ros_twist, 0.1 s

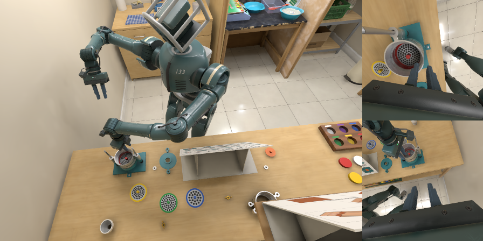R 411 -256 321, 36 35 -87, 70 -71 0, 26. L 505 -33 139, -1 1 -100, -95 -30 0, 20. Base. Camera 615 490 983, -41 -38 -83, -62 79 -6

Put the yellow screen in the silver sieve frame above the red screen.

right_twist: {linear: {x: 0.000, y: 0.000, z: 0.000}, angular: {x: 0.00, y: 0.00, z: 0.00}}
right_gripper: {position: 0.026}
left_twist: {linear: {x: -0.003, y: 0.093, z: 0.248}, angular: {x: -0.17, y: -0.03, z: 0.23}}
left_gripper: {position: 0.020}
cmd_vel: {linear: {x: 0.000, y: 0.000}, angular: {z: 0.00}}
